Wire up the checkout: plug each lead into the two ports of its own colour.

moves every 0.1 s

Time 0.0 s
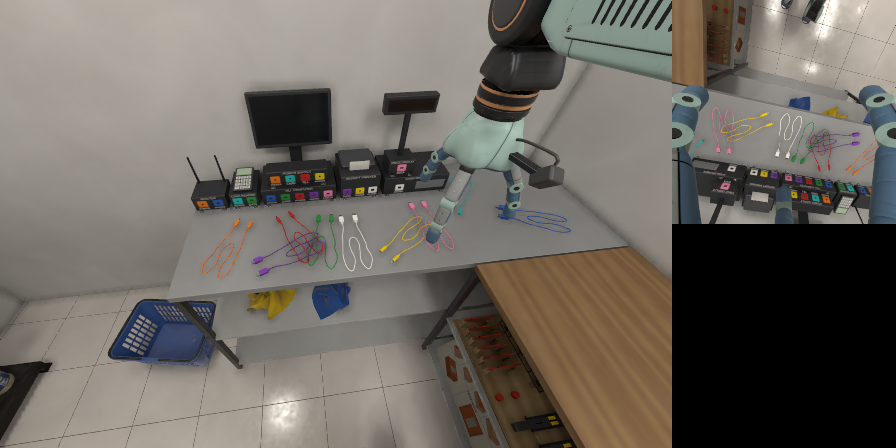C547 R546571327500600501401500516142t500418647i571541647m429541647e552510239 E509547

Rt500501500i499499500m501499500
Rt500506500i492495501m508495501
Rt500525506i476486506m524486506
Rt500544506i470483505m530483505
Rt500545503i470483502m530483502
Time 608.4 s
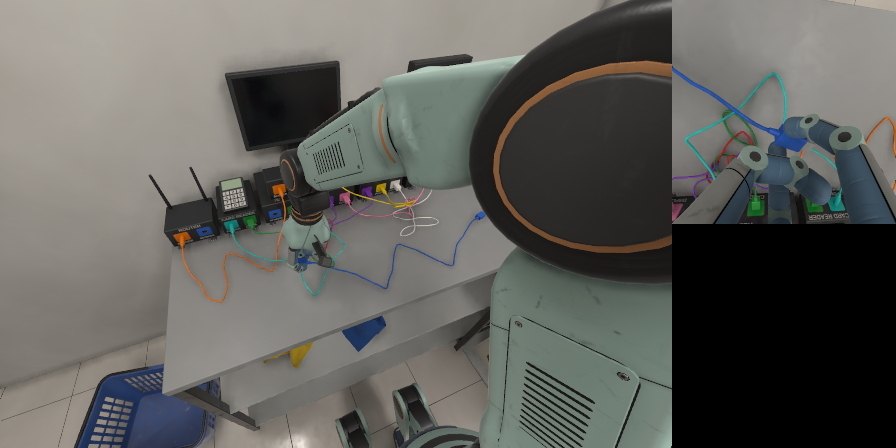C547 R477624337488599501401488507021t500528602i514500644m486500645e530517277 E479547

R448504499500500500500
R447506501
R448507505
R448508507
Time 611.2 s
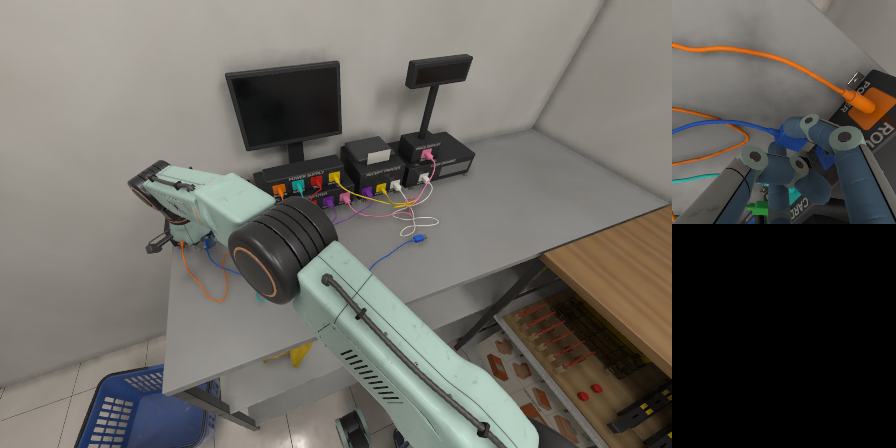C547 R409640362492598520464478591021t500528602i514500644m486500645e483565299 E479547

R498500504
hold
hold
hold
hold
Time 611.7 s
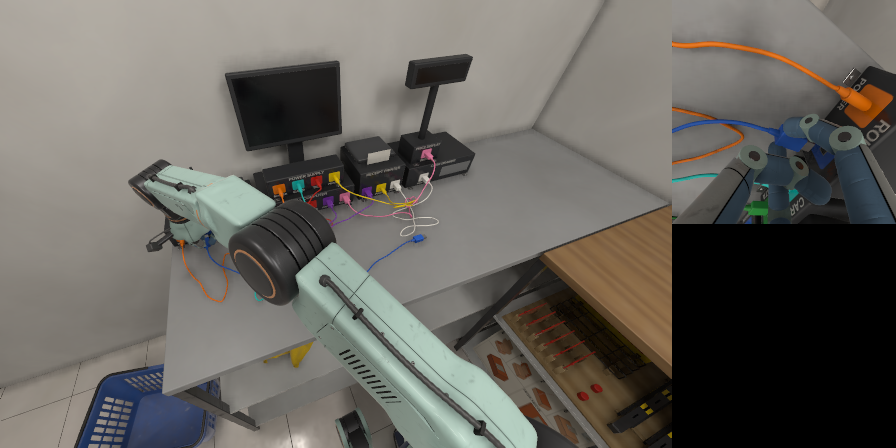C547 R408641364492597521464477591021t500529602i514500644m486500645e482567300 E479547

hold
R497499502500501500500
R495499504
R495500505
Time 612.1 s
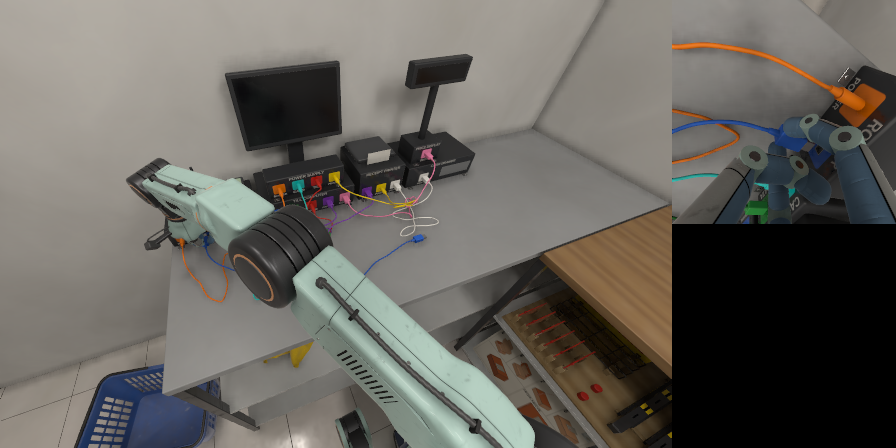C547 R407640365492597521465477591021t500528602i514500644m486500645e481569300 E479547

R497500506
R498500505
R498500504
R498500505
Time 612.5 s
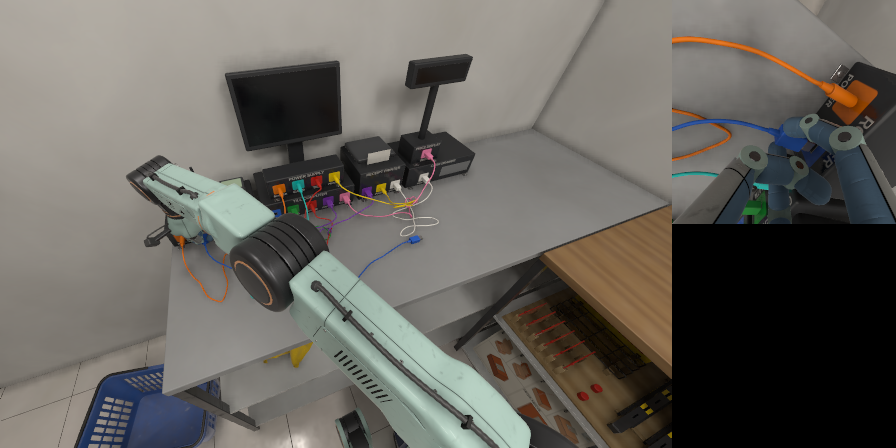C547 R406640367492597521465477591021t500529602i514500644m486500645e480574301 E479547

R498500505
R498500504501500500500
R498500504502500500500
R498499504503500501500
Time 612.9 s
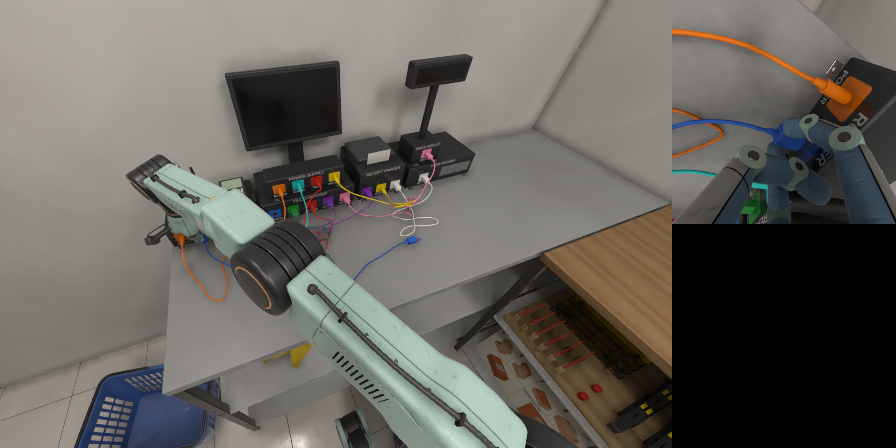C547 R405640369492597523465476591021t500529602i514500644m486499644e479578302 E479547

R499500503503500501500
hold
hold
hold
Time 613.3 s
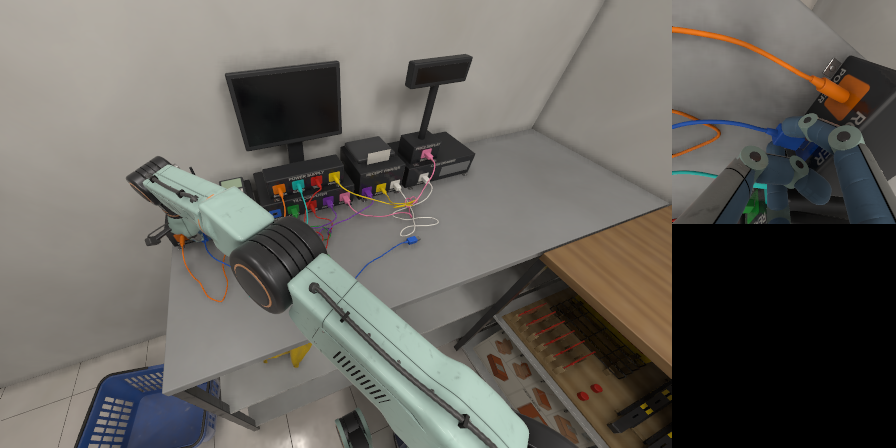C547 R405640369492597525465474590022t500528602i514499644m486499644e479576301 E479547

R499499503502500501500
R498499504504500502500
R497500505505500502500
R496500505505500502500
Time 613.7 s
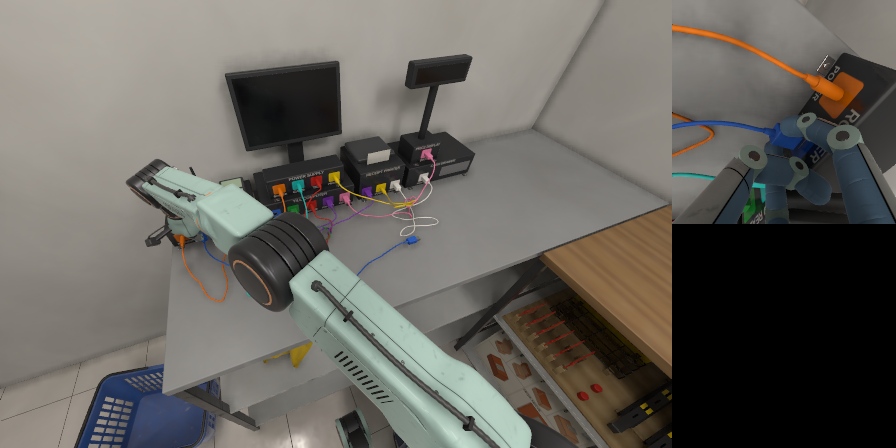C547 R404640370490595530466469589022t500529602i514497643m486496643e480573301 E479547

R497498505504500501500
R500497505503500501500
R501499505
R501501505502500501500
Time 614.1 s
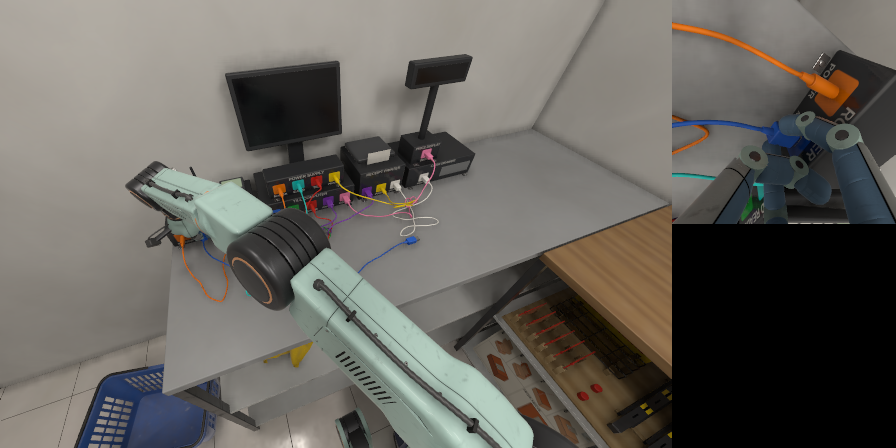C547 R404640371489594533466465588023t500528602i514495643m487494642e480570300 E479547

R500503505
R499504505
R498502505502500501500
R497498505
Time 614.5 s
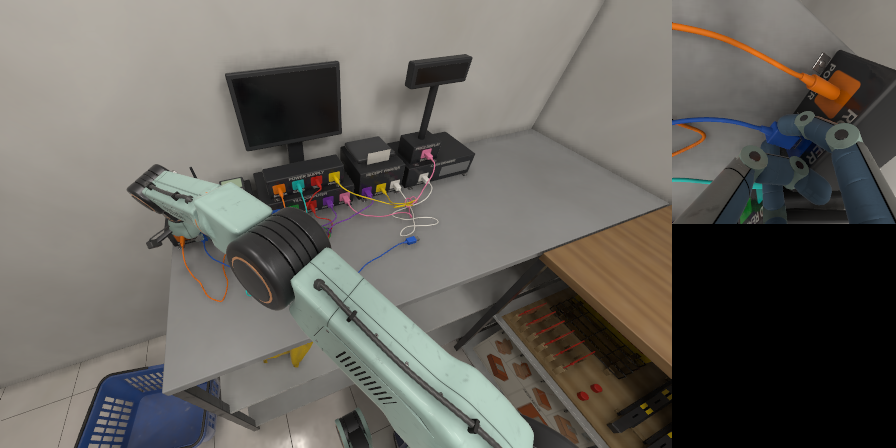C547 R403640371488593534466464587023t500529602i514494643m486492642e480570300 E479547

R499496505502500501500
R500497505
R501499506502500501500
R501501506
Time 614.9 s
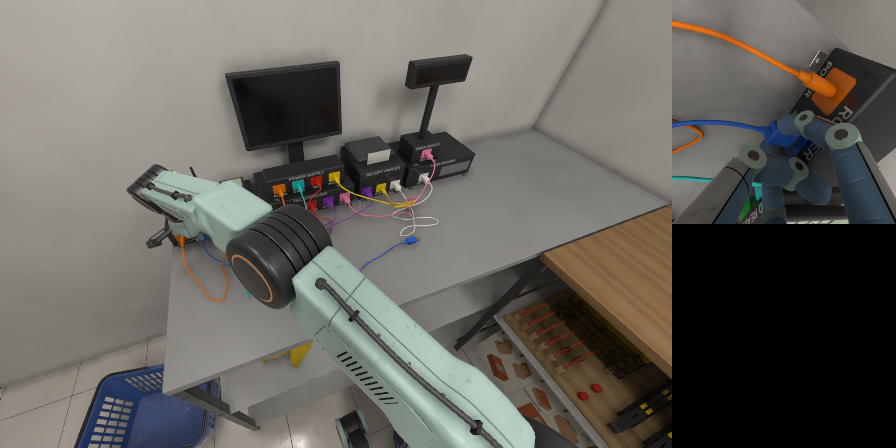C547 R404640372487592536467462586024t500529602i514494642m487492641e481568300 E479547

R500501505
R499502505
R499501505
hold
hold
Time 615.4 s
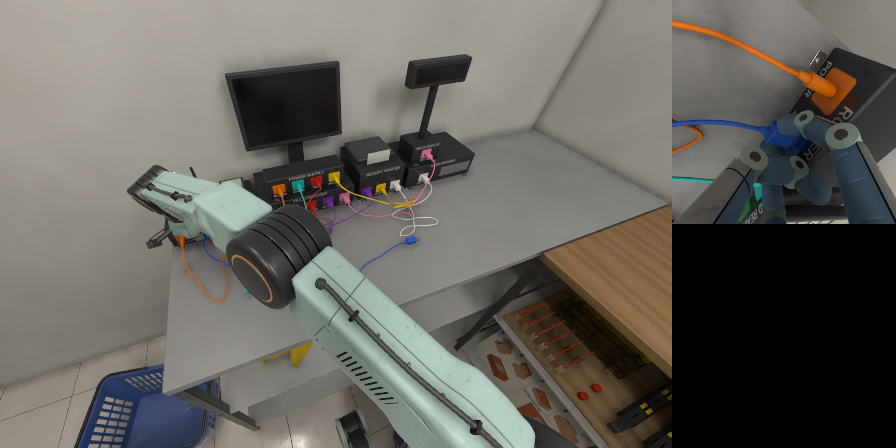C547 R403640372487592536467462586024t500529602i514494642m487491641e481569300 E479547

hold
R500501505
R500502506
R501500506
R501499506502500501500
R502500507
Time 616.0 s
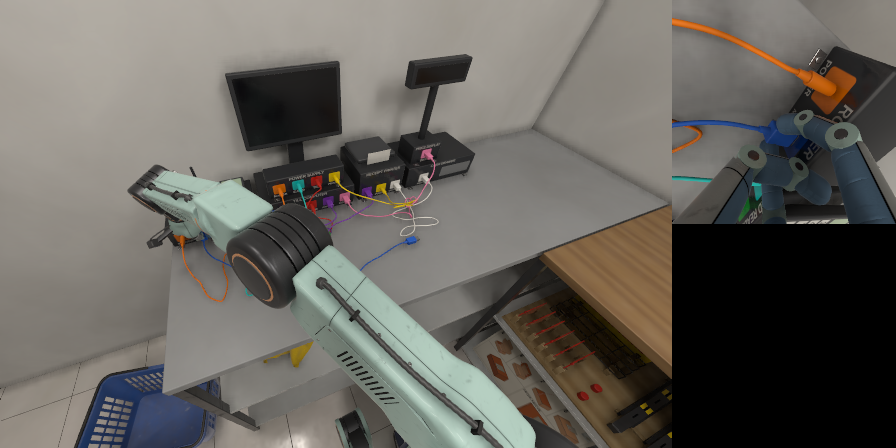C547 R404640372487592537467461586024t500528602i515493642m487491641e481568299 E479547

R502502507
R501504506
R499505506
R498503506
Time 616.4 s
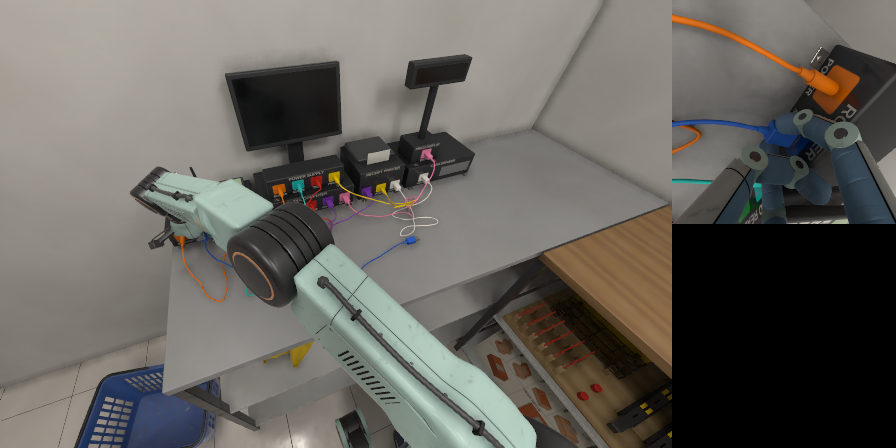C547 R404640373486592537467460586025t500528602i515492642m487491641e481568300 E479547

R498500505502500500500
R499498506
R500497506
R501500506501501501500
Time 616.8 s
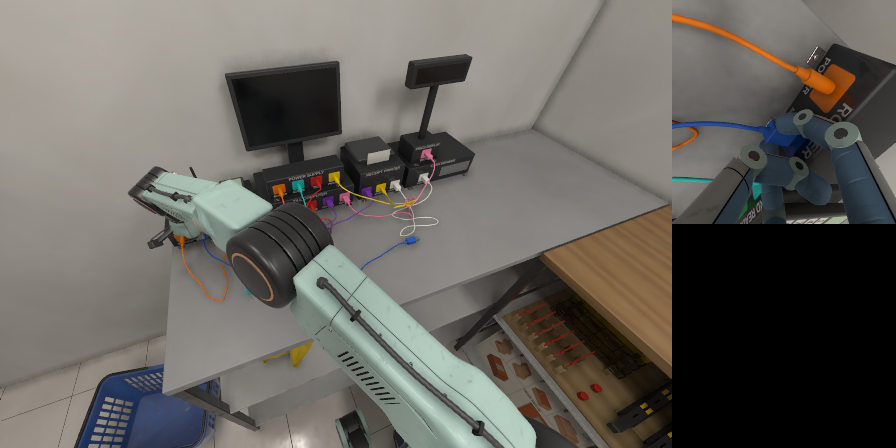C547 R404640373487591538467460585025t500529602i515492642m487491641e481567299 E479547

R502502506
R501502505
R499502505
hold
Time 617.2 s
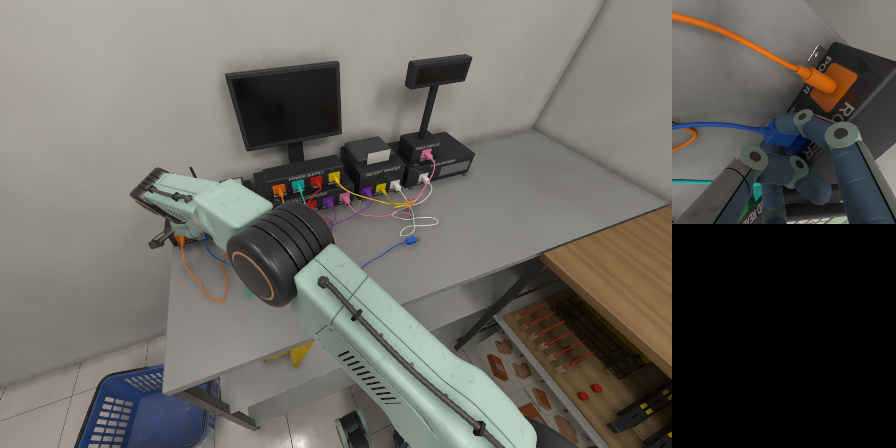C547 R404640373486591539467459585024t500528602i515492642m487491641e482567299 E479547

hold
hold
hold
R501501503
R501501501
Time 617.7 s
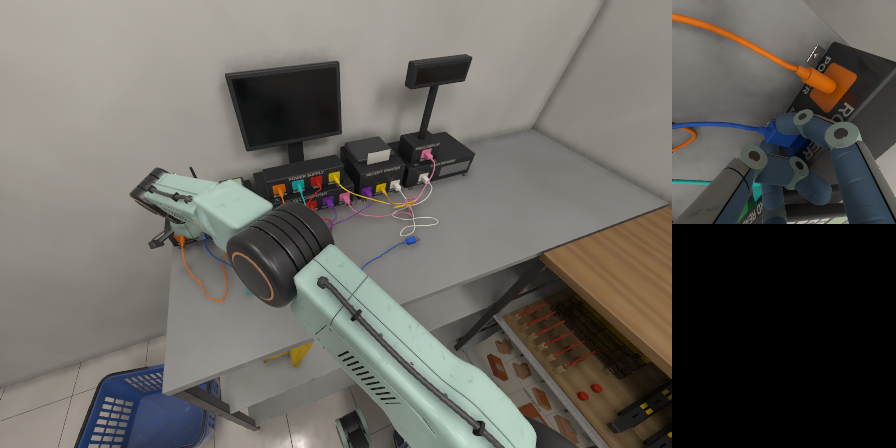C547 R404640373486591539467459585024t500529602i515492642m487492641e482567299 E479547

R502501499
R502500498
R502500498
R502501498
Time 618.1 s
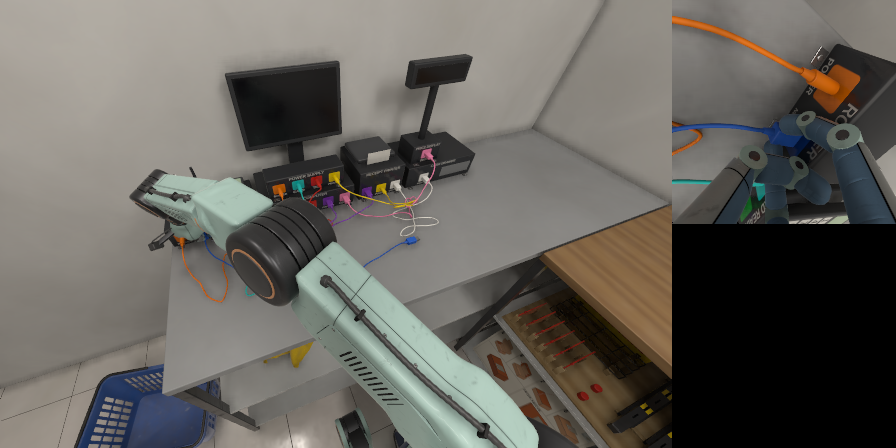C547 R404640372486591539468459585022t500528602i515496644m487496643e482565298 E479547

hold
R501500499
hold
hold
Ri495502497m503503497
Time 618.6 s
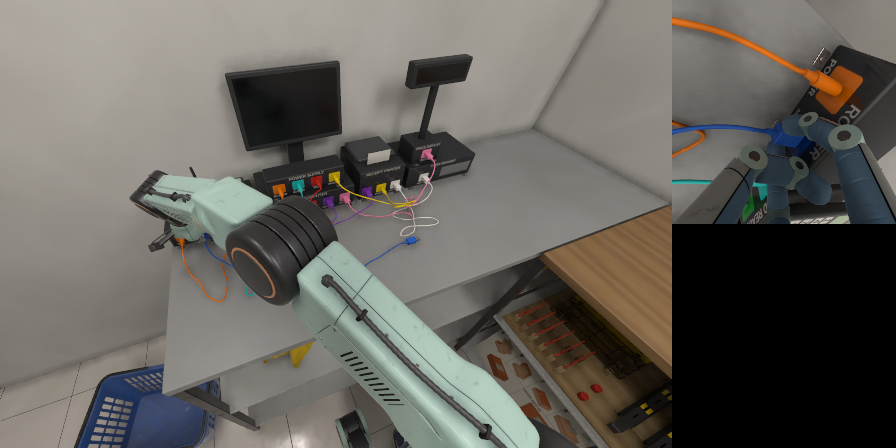C547 R405640371486591539468459585022t500529602i515498644m487498643e483564298 E479547

Ri512507498m488507498
Rm488507498
Ri512507497m488506497
Ri507507502m491508502
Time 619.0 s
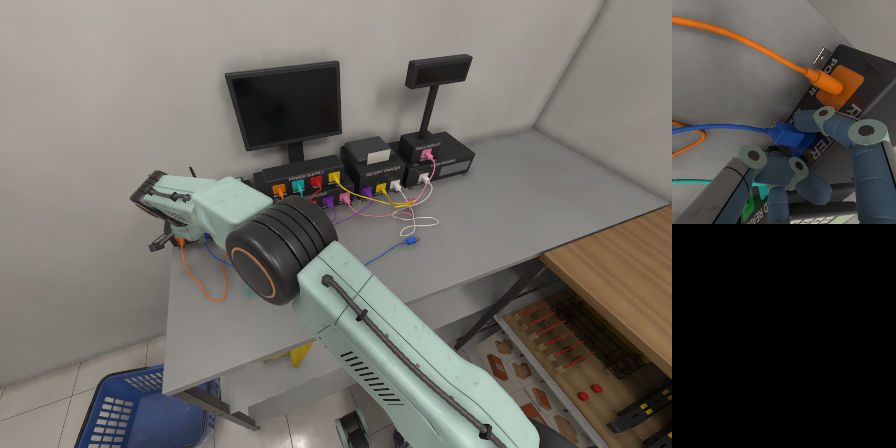C547 R405640371486591539468458585037t500528602i526505641m476505640e483564298 E479547

Ri499506504m499507504
Ri496505504m503505505
Ri494503502m505502503
Ri493503502m504501502
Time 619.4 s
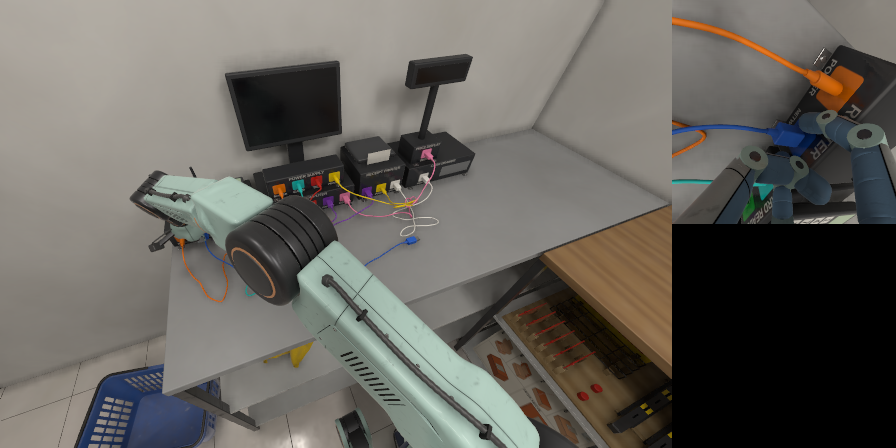C547 R405640371486591539468458585037t500528602i524511646m477511646e483564298 E479547

Ri491504502
Ri491505502m503501501
hold
R500499501i498504500m503501500
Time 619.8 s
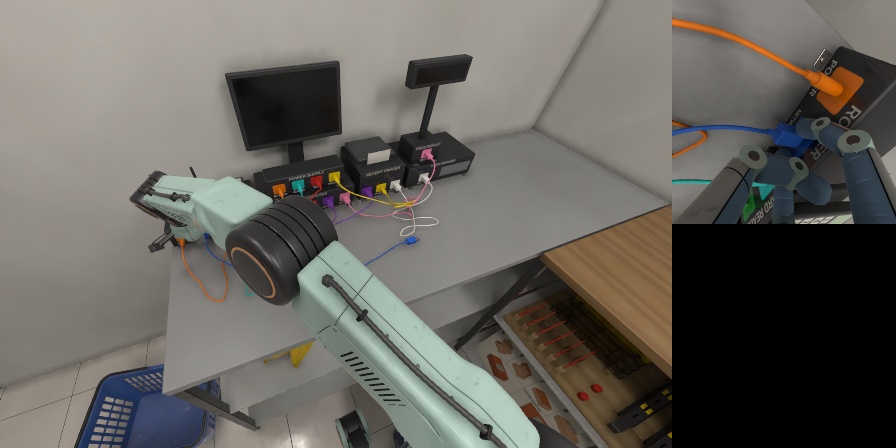C547 R405640371486591539467458585033t500529602i517512648m479511647e483563298 E479547

R502495498i503504499
R506488493500501500500i508503497m502502499
R515480482500505500500i512501496m499501499
R525476473499509500500i505498499m498500500
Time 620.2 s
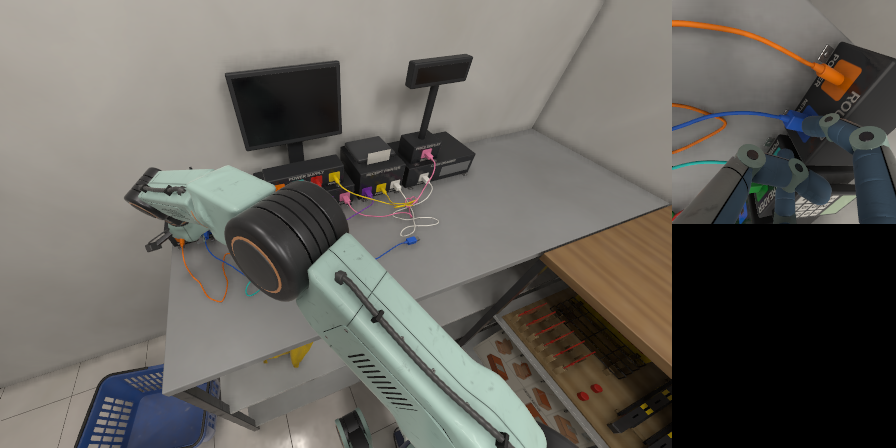C547 R409634365488591540472458586038t500529602i525514645m480513646e486556295 E479547

R528480474499510499500i499498501
R516491487
R504499497
hold
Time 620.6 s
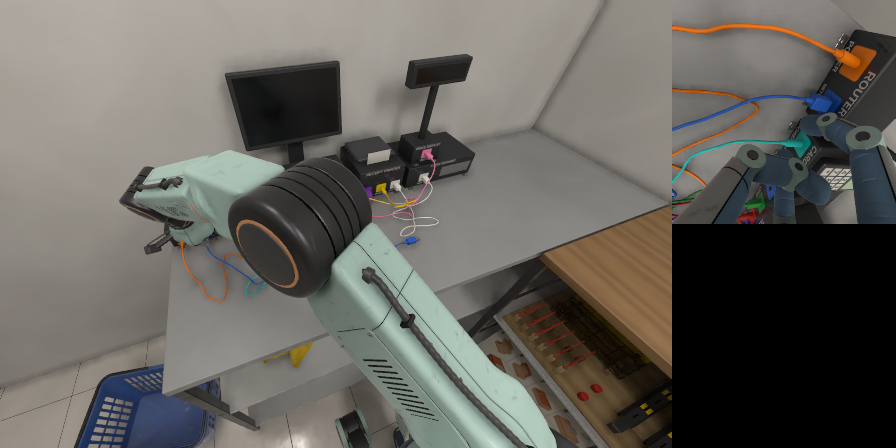C547 R415630360491591540478459588036t500528602i523513646m479513646e491546291 E479547

hold
R513493488500505500500
R528487477499510500500
R542485476499514500500
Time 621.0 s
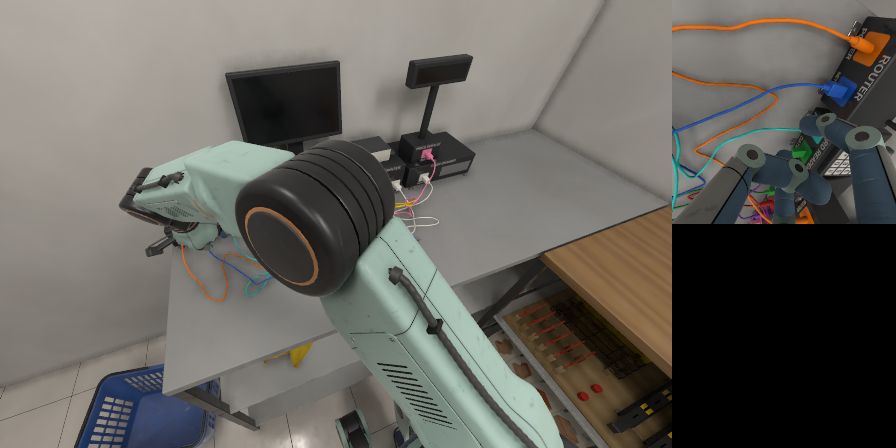C547 R423627354495591540486459590036t500529602i522512646m479513646e495540289 E479547

R552488482498516500500
R558491490498517500500
R559493498498516499500
R560496504498517499500
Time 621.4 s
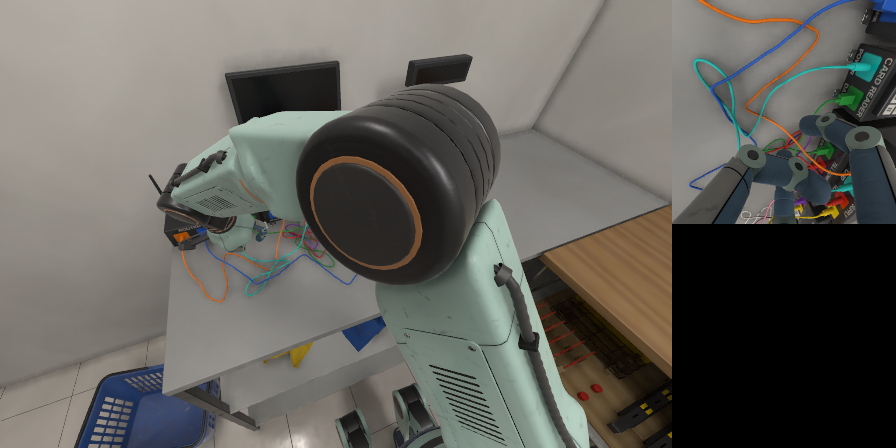C547 R448623351504592538508461592036t500528602i522512646m479513646e508528284 E479547

R559498509498517500500
R560499512499517500500
R559500512499517499500
R558500512498517499500
